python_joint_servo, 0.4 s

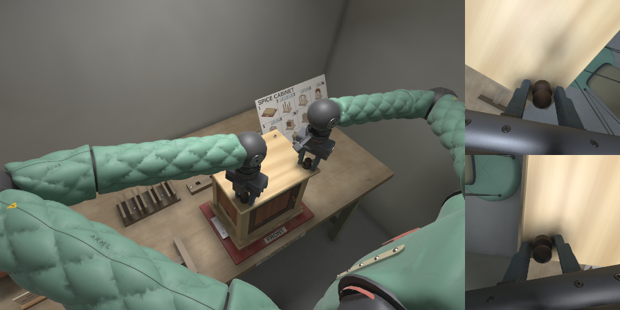R joints 64 52 -69 140 80 -102 152, 498 -167 307, 0 0 -100, 93 37 0, 38. L joints 103 40 -110 138 87 -75 -152, 496 82 306, 0 0 -100, -92 -38 0, 38. Torso joints 735. Base. Camera 128 362 998, 57 -36 -74, -53 -85 1
right.servo_j([1.123, 0.914, -1.201, 2.445, 1.393, -1.775, 2.650])
right.gripper.move(0.038)
left.servo_j([1.800, 0.704, -1.926, 2.402, 1.526, -1.304, -2.645])
left.gripper.move(0.038)
torso.move(0.735)
base.move(0.000, 0.000, 0.000)

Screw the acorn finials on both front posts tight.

right.servo_j([1.160, 0.923, -1.246, 2.443, 1.402, -1.747, 1.887])
left.servo_j([1.790, 0.706, -1.920, 2.400, 1.524, -1.312, -1.876])
torso.move(0.737)
